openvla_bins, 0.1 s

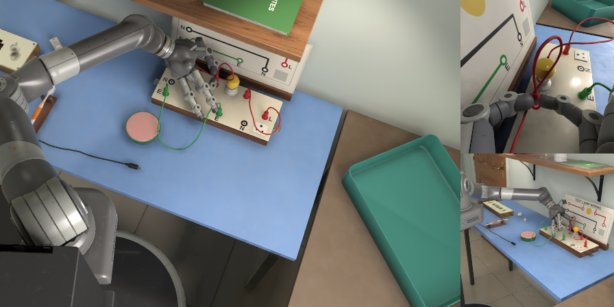R -42 -224 1578, 74 38 56, -12 89 -44, 7, tips 0 -18 157, 30 123 159, 0 12 160, -30 126 155. Base. Camera 1410, 11 -41 -90

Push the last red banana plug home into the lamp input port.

128 129 129 128 128 128 0 128 128 128 128 128 128 128 128 128 128 128 128 128 128 128
